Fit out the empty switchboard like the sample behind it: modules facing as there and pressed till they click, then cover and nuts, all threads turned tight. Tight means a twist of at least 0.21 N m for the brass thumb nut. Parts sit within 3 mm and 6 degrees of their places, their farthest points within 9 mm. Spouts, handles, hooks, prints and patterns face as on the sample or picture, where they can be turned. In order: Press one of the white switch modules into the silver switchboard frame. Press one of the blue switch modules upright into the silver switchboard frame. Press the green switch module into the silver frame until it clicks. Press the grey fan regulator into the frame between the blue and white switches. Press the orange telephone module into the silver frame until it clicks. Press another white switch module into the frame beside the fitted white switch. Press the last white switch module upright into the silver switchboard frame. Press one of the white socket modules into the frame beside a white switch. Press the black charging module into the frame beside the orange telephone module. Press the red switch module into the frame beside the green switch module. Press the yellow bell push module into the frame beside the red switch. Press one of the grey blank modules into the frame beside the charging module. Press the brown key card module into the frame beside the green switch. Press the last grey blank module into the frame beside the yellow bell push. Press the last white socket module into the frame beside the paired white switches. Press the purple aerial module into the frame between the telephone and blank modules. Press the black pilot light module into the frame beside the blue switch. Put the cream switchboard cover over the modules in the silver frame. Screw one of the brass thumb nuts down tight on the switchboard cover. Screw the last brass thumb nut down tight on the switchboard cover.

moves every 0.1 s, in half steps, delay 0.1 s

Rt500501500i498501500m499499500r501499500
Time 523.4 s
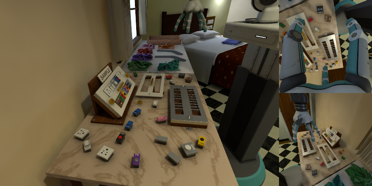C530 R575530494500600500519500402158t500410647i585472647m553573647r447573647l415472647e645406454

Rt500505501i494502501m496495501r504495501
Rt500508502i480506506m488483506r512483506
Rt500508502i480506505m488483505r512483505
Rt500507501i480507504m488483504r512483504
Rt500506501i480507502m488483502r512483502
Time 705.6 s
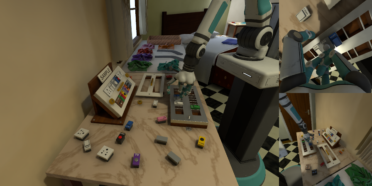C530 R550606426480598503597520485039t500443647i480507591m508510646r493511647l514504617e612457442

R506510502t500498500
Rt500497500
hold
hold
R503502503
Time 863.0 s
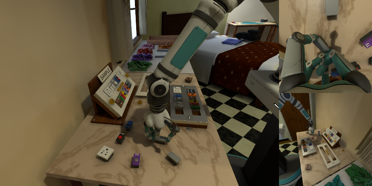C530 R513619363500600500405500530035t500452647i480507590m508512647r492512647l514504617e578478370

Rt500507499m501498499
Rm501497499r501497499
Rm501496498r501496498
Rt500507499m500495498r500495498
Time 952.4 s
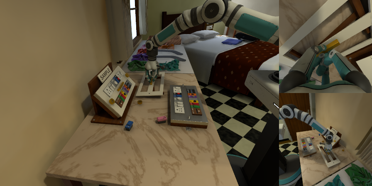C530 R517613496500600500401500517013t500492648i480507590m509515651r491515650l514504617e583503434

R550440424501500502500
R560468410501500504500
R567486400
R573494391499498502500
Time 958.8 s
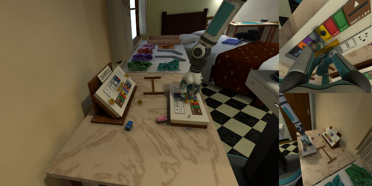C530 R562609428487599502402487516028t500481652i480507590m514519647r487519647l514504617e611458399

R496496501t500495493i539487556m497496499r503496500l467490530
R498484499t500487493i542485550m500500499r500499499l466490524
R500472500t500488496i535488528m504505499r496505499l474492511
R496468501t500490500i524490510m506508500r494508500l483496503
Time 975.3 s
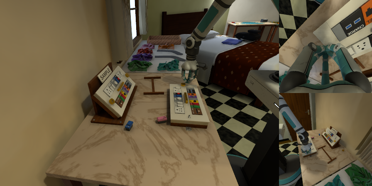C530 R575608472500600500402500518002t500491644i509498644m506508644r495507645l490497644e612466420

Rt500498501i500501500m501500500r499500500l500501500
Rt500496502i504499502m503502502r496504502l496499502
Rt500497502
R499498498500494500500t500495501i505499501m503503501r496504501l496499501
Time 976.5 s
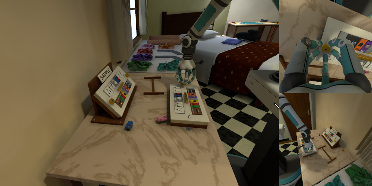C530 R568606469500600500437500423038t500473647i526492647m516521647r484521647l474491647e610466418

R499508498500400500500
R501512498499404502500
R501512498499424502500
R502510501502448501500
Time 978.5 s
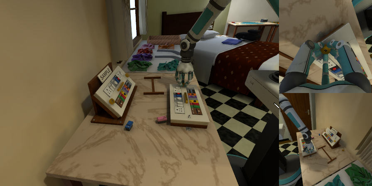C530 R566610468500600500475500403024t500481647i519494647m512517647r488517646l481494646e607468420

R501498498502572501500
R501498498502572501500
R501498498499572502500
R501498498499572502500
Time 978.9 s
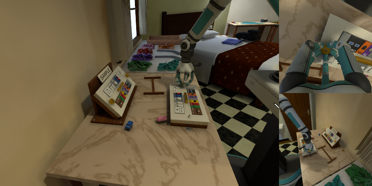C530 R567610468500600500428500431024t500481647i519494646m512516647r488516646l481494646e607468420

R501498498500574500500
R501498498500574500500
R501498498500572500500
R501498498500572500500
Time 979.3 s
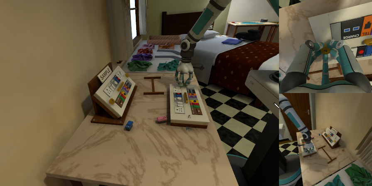C530 R567610468500600500402500480024t500481647i519494646m512516647r488516646l481494646e607468420

R500498500500572500500m485481486
R500498500502572501500
R500498500502572501500
R500498500499572502500
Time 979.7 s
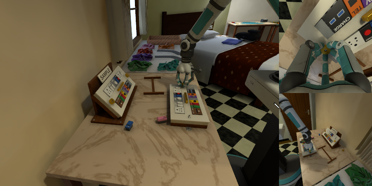C530 R567610468500600500406500535024t500481647i519494646m512516647r488516646l481494646e607468420

R500498500499574502500
R500498500500574500500
R500498500500572500500
R500498500502572501500
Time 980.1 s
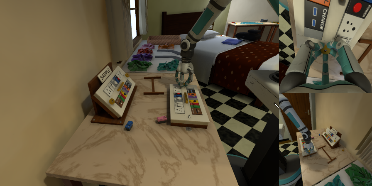C530 R567610468500600500439500579024t500481647i519494646m512516647r488516646l481494646e607468420

R500498500502572501500
R500498500500572500500
R502498501500574500500
R502498501500574500500
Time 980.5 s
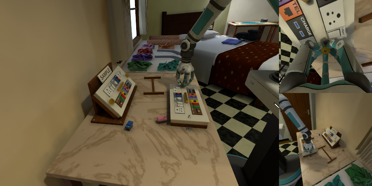C530 R566610468500600500490500599024t500481647i518494646m512516647r488517646l481494646e607468420

R502498501500572500500
R502498501500572500500
R502498501500574500500
R500498500500574500500i480512487m481483486r510480488l521502488
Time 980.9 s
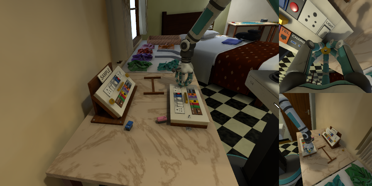C530 R566611468500600500544500590024t500481647i518491646m514515647r491518646l481497646e607468420

R502498501500574500500i482516487m479485486r507478488l522498488
R502498501502570501500i483518487m477487486r504476488l523493488
R502498501502554501500i484520487m475489486r502475488l524490488
R502496499500536500500t500518490i487522488m475491487r500473488l525487488
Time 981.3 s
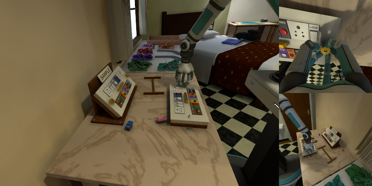C530 R566611468500600500584500554024t500481647i514488645m517511646r496520645l480502645e607468420

R502498499500488500500i488524488m473492487r498472488l526486487
Rm472493486r497471487l526486486
hold
Rm474492486r499471486l527493486
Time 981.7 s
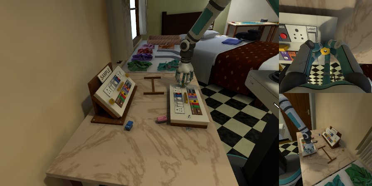C530 R566611469500600500585500552023t500481647i515490645m515512646r493520646l479495646e607468420

hold
Rt500511494i490511493m485493492r502482492l516500492
R503498497500502500500t500502499i499502499m497499499r500497499l503499499
Rt500499500i501500500m500501500r500501500l500499500
R505498497500500500500m500501500r499500500l500499500
R502496499t500499500i501501500m499501500r498500500l500499500
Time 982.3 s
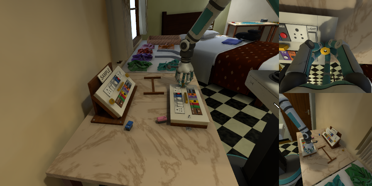C530 R566611468500600500585500553027t500479647i516489646m517513647r494522647l478495647e607468420

R502490499m499501500l499499500
R502486499500498500500t500497499i503500499m501504499r497502499l496498499
R499486496500496500500t500492499i509500500m502509499r493504500l493496500
R491486494500488500500i510501500m502509500r492503500
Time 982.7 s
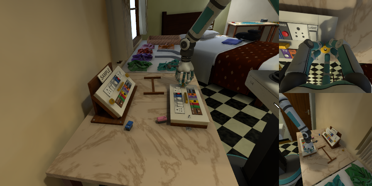C530 R566609468500600500584499554031t500477647i518489645m517515646r491523646l476494646e608467419

R478482488500470500500i507501501m500507500r494501500l497498500
R464478480499452502500t500499500r497499500
R449474474499436502500i501501501m499501500l501500500
R442474470500428500500
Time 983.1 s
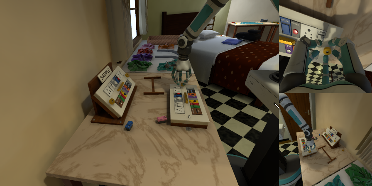C530 R560605465500600500566500575042t500471647i527490646m517523646r484524646l472491646e607466416

R440476467500424500500
R442476468500422500500
R442476470500422500500
R442476470498424499500
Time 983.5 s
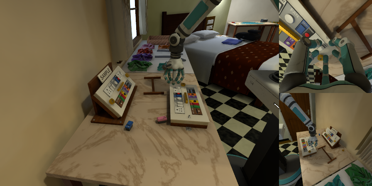C530 R546599458500600501512499599042t500471647i527491647m517523646r483524646l472491647e603466411

R440476469498424499500
R440476469499422502500
R442474468499422502500
R442474468500424500500
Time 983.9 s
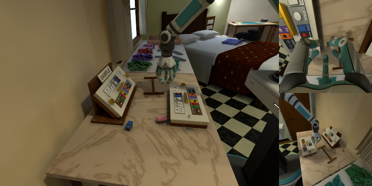C530 R532594451500600500454500589042t500471647i527491647m517523646r483524646l472491647e599467408

R440476469500424500500
R440476469498422499500
R442476470498422501500
R442478470499424502500
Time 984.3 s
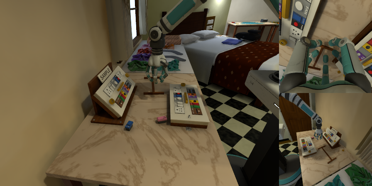C530 R519589444501600500412501548042t500471647i527491647m517523646r483524646l472491647e594469405

R442486470500424500500
R444492470500426500500
R451496474499434502500
R462498481499448502500
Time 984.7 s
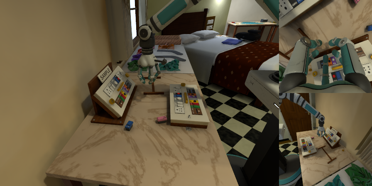C530 R506587438501600500400501492042t500471647i527491647m517523646r483524646l472491647e587473402

R476498487500466500500
R489498493500484500500
R499498498499494502500
hold
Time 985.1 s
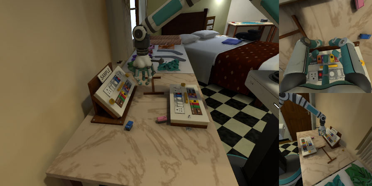C530 R501587435501600500405501470042t500471647i527491647m517523646r483524646l472491647e584476401

hold
hold
B501498500
B503492500
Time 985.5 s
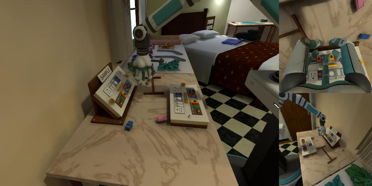C530 R501587435500600500405500470042t500471647i527491647m517523646r483524646l472491647e584475401

B506481500
B510470500
B514460500
R501500504 B517452500
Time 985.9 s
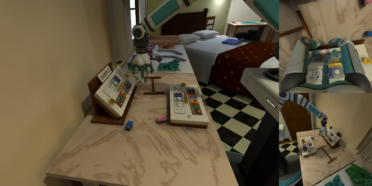C530 R499587445500600500405500470042t500471647i527491647m517523646r483524646l472491647e583476410

B520446500
B521443500
B521441500
B521441500
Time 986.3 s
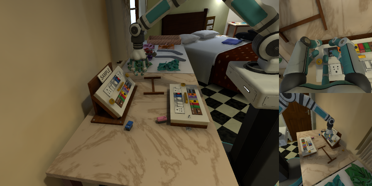C530 R494587471500600500405500470042t500471647i527491647m517523646r483524646l472491647e578476434

B520443500
B518447500
B516453501
B514462501
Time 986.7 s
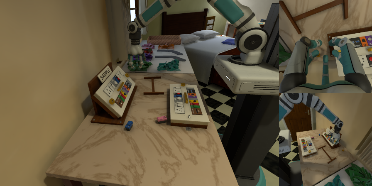C530 R489587497500600500405500470042t500471647i527491647m517523646r483524646l472491647e573476460

B510472500
B506482499
B503492500
hold
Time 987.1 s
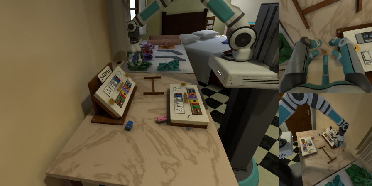C530 R487587509500600500405500470042t500471647i527491647m517523646r483524646l472491647e570475474

hold
hold
hold
R488514507
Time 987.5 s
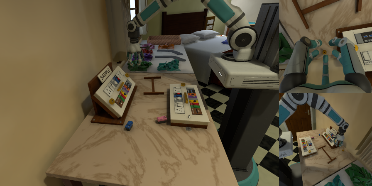C530 R487587508500600500405500470042t500471647i527491647m517523646r483524646l472491647e570475474

R470532512
R442556522
R421574530500498500500
R421574530
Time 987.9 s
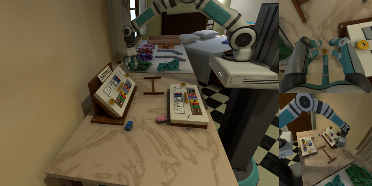C530 R477596512501600500405500470042t500471647i527491647m517523646r483524646l472491647e563484477

R433562527
R439554525
R446550523
R456544517
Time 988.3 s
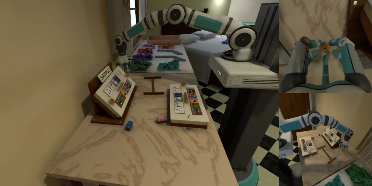C530 R462610518501600499405501469042t500471647i527491647m517523646r483524646l472491647e551509482

R470532511501498502500
R488514505
hold
hold
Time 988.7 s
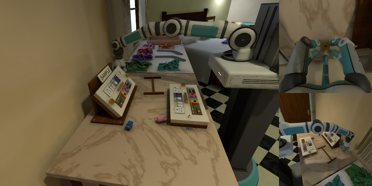C530 R456617520501600500405500468042t500471647i527491647m517523646r483524646l472491647e547525484

hold
R500514500
R500528500
R502528501
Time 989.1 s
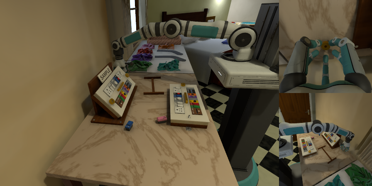C530 R456619520500600500405500468042t500471647i527491647m517523646r483524646l472491647e547526484

R502516501
R502506501
hold
hold
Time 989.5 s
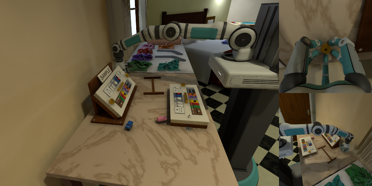C530 R456622520500600500405500468042t500471647i527491647m517523646r483524646l472491647e547530484

R504498499
hold
Rt500503500i496501500m498498500r501497500l503501500
Rt500505500i495502500m497497500r502496500l505501500
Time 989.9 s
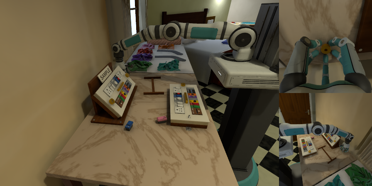C530 R456622520500600500405500468042t500471647i527491647m517523646r483524646l472491647e547530484

Rt500505500i495502500m497497500l505501500
Rt500505500i494502500m497496500r503496500l505502500
Rt500505500i494502500m498496500r503496500l505502500
Rt500505500i494502499m498496500r503496500l505502500
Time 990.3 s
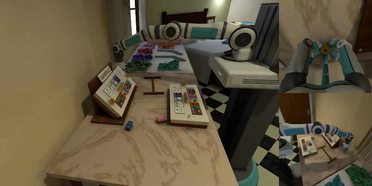C530 R456622520500600500405500468031t500477647i521493647m514519646r486519646l478493647e547530484

Rt500503500i498500499m497496500r501498500l503501500
Ri497501499m499499500l502500499
Rt500506497i489503495m495493496r505492496l510503495
Rt500512493i482506490m491488491r510486491l517505490
Rt500515491i478507487m488484488r513483488l521507487
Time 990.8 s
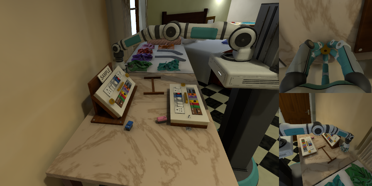C530 R456622520500600500405500468027t500480647i519494647m513517647r487518647l480494647e547530484

Rt500514492m489485489l520506488
Rt500513493i480506488
Rl519506489
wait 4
R502496499
hold
hold
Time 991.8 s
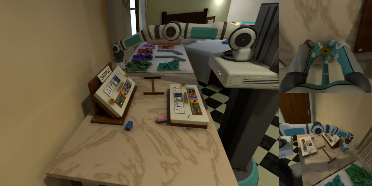C530 R456622520500600500405500468024t500481646i518494647m512517646r487517646l481494646e547530484

hold
R509480496499498502500
R519462493499496502500
R533446486500488500500
R548442478500482500500
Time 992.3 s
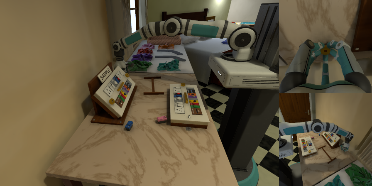C530 R457618519499600500406499467024t500481646i518494647m512517646r487517646l481494646e548522483

R553438473500480500500
R565448466501474498500
R578464457501468498500
R584472450500466500500
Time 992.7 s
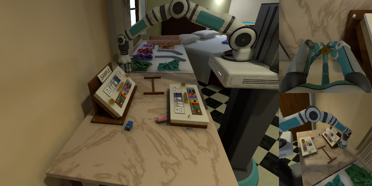C530 R469606513499600500412500452024t500481646i518494647m512517646r487517646l481494646e555498480

R595482441498460499500
R606494429499452498500
R610498422501448498500
R605498417501448498500
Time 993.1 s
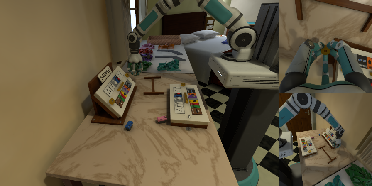C530 R490603500499600500432499427024t500481646i518494647m512517646r487517646l481494646e567478473

R600500413499450498500
R595500410499450498500
R590498406499450498500
R585498401498450499500
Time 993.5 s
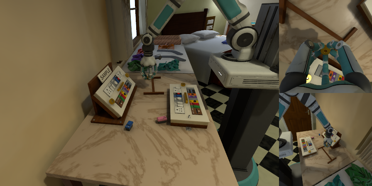C530 R512603481499600500466500406024t500481646i518495647m512517646r487517646l481494646e579465464

R579498399498450499500
R576498396501450498500
R571498393501450498500
R563498389498448499500
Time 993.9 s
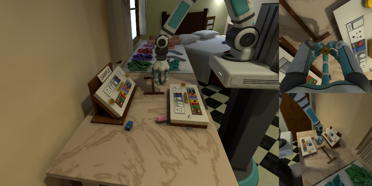C530 R529603458500600501504501400024t500481646i518494647m512517646r487517646l481494646e590458454

R558500385498448499500
R555500382498450499500
R550500377498450499500
R545502373498450499500i480505488m488485489r514484488
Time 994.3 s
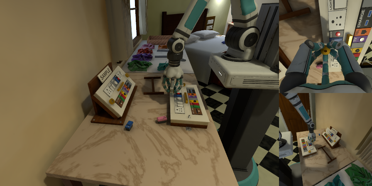C530 R543603432499600501543501410024t500481646i518495647m512517646r487517646l481494646e598455444

R538502369496450499500
R531502370497450497500
R526504383499456498500
R516504403498466499500
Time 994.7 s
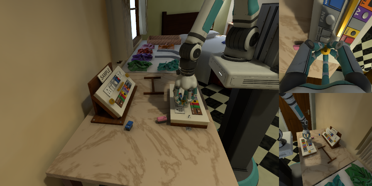C530 R552604403500600501574500433024t500481646i518494647m512516646r488518646l481494646e599456433

R509504438498478499500
R504502470498490499500
R501500490
hold
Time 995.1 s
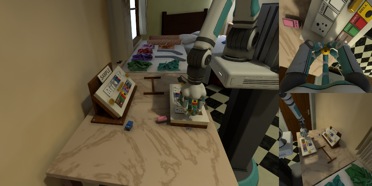C530 R554605389500600501585500448024t500481646i518494647m512516646r488518646l481494646e599458426

R500498500498500499500
hold
hold
hold
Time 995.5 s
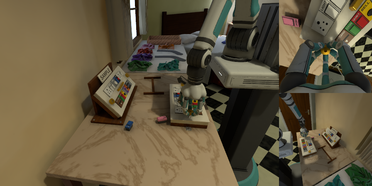C530 R554605388501600500585499448024t500481646i518494647m512516646r488518646l481494646e598458426

Ri480506488r512483488l518506490
R499498502
R499498504
hold
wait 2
